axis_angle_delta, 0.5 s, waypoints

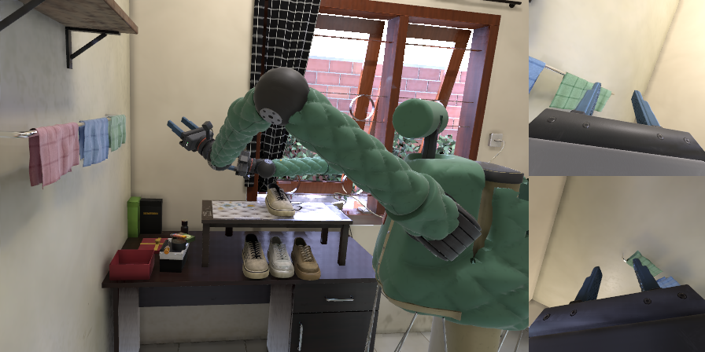R 805 -463 1206, 96 20 18, 1 64 -77, 56. L 885 -80 1380, 81 -32 49, -46 -87 19, 56. Base. Camera 461 1174 1457, 9 -98 -19, -99 -10 6

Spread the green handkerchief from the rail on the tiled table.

right position: 16.7 8.3 2.0; rotation: -0.49 -0.82 -0.30 22.1
left position: 7.5 0.5 -5.4; rotation: -0.96 -0.22 -0.15 29.7
base: 0.0 0.0 0.0
